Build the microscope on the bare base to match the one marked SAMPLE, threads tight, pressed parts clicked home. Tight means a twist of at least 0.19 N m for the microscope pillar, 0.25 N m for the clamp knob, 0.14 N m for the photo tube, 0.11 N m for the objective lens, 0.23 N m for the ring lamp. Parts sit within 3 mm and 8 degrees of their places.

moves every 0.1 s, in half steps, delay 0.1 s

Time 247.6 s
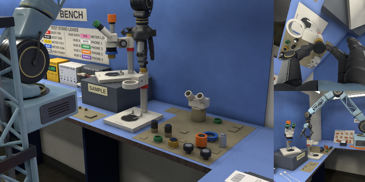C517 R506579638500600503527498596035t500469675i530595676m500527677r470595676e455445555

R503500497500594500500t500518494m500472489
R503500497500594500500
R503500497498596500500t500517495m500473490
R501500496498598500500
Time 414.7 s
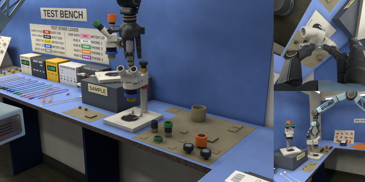C517 R492574618500600505513495599021t500476675i530600675m500520677r470600675e431458528

R499498498500594500500
R499498498500594500500
R498498500501594502500
R498498500501594502500
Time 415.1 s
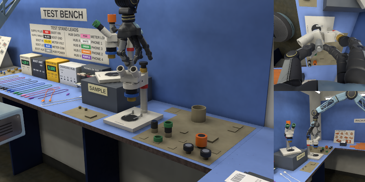C517 R492574618503600503572495569021t500476675i530600675m500520677r470600675e424458532

R499498498500592502500
R499498498500592502500
R498498500500594502500
R498498500500596500500e467518531
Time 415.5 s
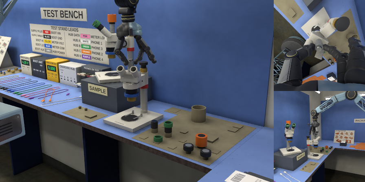C517 R492574618504600501600496502021t500476675i530600675m500520677r470600675e417461538

R498498500500596500500
R498498500501596502500
R500498498501598502500
R500498498501598502500
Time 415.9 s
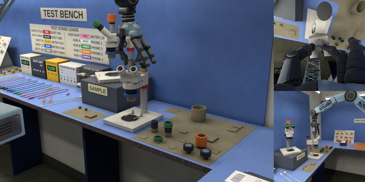C517 R492573618503600498583497445021t500476675i530600675m500520677r470600675e412464543

R498498500500598502500
R500498500500598502500t500517494m500475490
R500498500500598500500t500508497m500488496e479526526
R500498500500596500500t500500499m500500501
